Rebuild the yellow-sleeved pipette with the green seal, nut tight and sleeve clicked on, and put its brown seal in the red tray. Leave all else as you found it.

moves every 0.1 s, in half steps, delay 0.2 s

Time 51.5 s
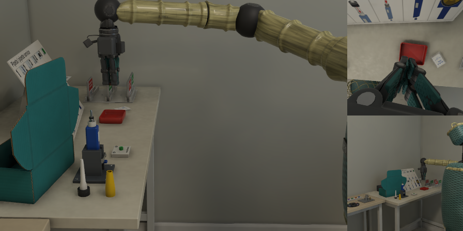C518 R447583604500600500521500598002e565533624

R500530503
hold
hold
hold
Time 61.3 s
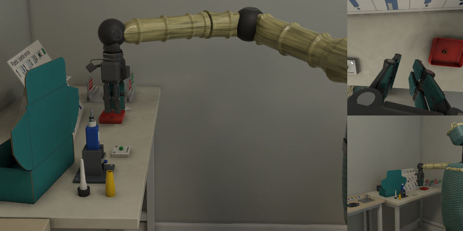C518 R454597575500600500521500598029e564537624

R523492392
R524494394
R523508398e467502474
R521524409
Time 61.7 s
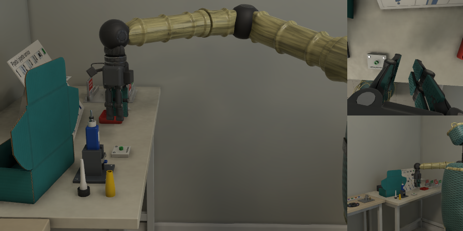C518 R459595552500600500521500598029e559534619

R512540441
R505542476
R502530494
hold
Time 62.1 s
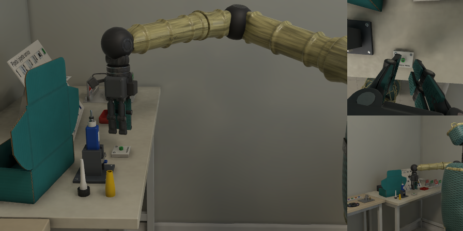C518 R463600533500600500521499598029e552534614

hold
hold
hold
R500522500500498500500
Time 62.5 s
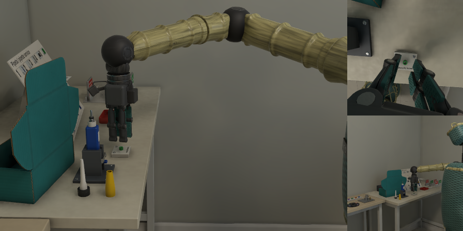C518 R463604532500600500521500598029e552536614

R500542500
R500542500
R500526500
R501512498
